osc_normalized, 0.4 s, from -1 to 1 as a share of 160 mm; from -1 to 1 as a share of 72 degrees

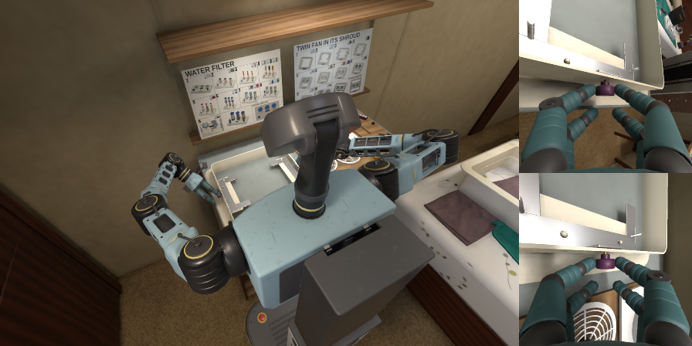R 471 -286 46, 60 35 -72, 78 -3 63, 22, tips 18 -19 131, 19 19 132, -19 18 131, -19 -18 131. L 482 137 45, -56 -52 -65, -77 3 63, 22, tips 19 18 131, 19 -20 131, -19 -18 131, -19 17 131. Base. Camera -188 204 828, 64 -27 -72, -44 -90 -6

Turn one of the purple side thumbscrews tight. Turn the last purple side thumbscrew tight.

[-0.009, 0.011, 0.011, 0.007, 0.196, -0.002, 0.92, 0.000, 0.078, -0.032, 0.000, -0.124, -0.058, 0.000, -0.121, -0.054, 0.000, 0.120, -0.053, 0.003, -0.006, 0.008, -0.004, -0.196, 0.000, 0.93, 0.000, -0.082, -0.035, 0.000, 0.120, -0.052, 0.000, 0.126, -0.056, 0.000, -0.126, -0.055, 0.000, 0.000, 0.000]
